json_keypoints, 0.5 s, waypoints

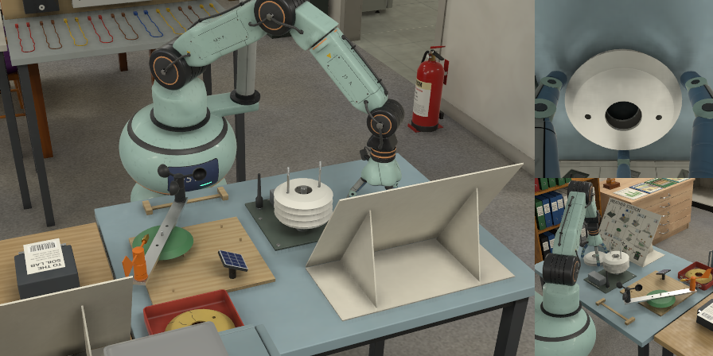R 431 365 23, 1 0 -100, 50 87 1, 142, tips 0 -82 147, 71 41 147, -71 40 147. Base. Camera 1753 -447 979, -81 32 -49, 37 93 0
{"arm": {"points": [430.4, 364.4, 143.4, 390.7, 294.8, 22.8, 471.8, 435.1, 24.0], "thumb": [0.0, -81.9, 146.9], "index": [70.6, 40.8, 146.8], "middle": [-70.7, 40.4, 147.2]}, "base": [0.0, 0.0, 0.000]}

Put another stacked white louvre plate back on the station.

{"arm": {"points": [430.3, 364.3, 143.5, 396.8, 305.4, 23.0, 465.6, 424.3, 24.0], "thumb": [0.0, -74.1, 147.7], "index": [58.7, 34.0, 149.1], "middle": [-59.7, 34.5, 149.7]}, "base": [-0.1, 0.0, 0.000]}
